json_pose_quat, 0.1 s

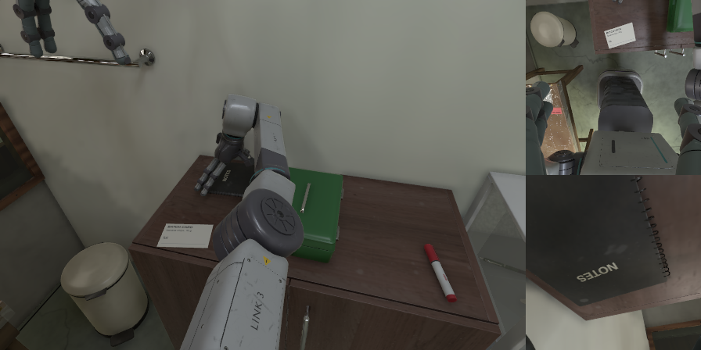R 780 68 837, 9 31 -95, -97 23 -1, 126, tips 0 -102 126, 12 101 130, -12 102 129. L 482 92 1265, 0 0 -100, 0 -100 0, 126, tips 0 75 145, 12 -74 147, -12 -74 147. Camera 176 -311 1371, 73 31 -61, 37 -93 -2
{"right": {"position": [0.780, 0.068, 0.837], "rotation": [0.133, -0.612, 0.774, 0.098], "gripper": 0.126, "thumb": [0.000, -0.102, 0.126], "index": [0.012, 0.101, 0.130], "middle": [-0.012, 0.102, 0.129]}, "left": {"position": [0.482, 0.092, 1.265], "rotation": [0.000, 1.000, 0.000, -0.001], "gripper": 0.126, "thumb": [0.000, 0.075, 0.145], "index": [0.012, -0.074, 0.147], "middle": [-0.012, -0.074, 0.147]}}

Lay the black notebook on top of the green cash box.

{"right": {"position": [0.797, 0.084, 0.835], "rotation": [0.193, -0.527, 0.816, 0.142], "index": [0.012, 0.102, 0.129], "middle": [-0.012, 0.103, 0.129]}, "left": {"rotation": [0.000, 1.000, 0.000, 0.000]}}
